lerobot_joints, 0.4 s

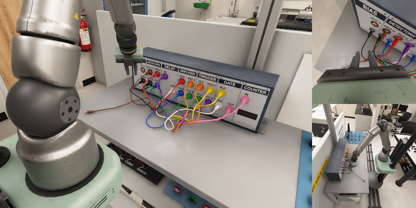R joints -18 24 7 120 5 14 -16, 504 222 978, 31 22 -93, 58 -82 0, 24. Torso joints 571. Base. Camera -78 -336 1306, 69 50 -53, 59 -81 1
{"j1.pos": -17.7, "j2.pos": 24.1, "j3.pos": 7.2, "j4.pos": 119.9, "j5.pos": 4.7, "j6.pos": 14.3, "j7.pos": -15.8, "grip.pos": 22, "t1.pos": 570.5, "forward.pos": 0.0, "left.pos": 0.0, "turn_left.pos": 0.0}

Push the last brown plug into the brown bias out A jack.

{"j1.pos": 5.8, "j2.pos": 29.6, "j3.pos": 35.1, "j4.pos": 123.6, "j5.pos": 0.5, "j6.pos": 16.8, "j7.pos": -49.6, "grip.pos": 22, "t1.pos": 570.6, "forward.pos": 0.0, "left.pos": 0.1, "turn_left.pos": 0.0}
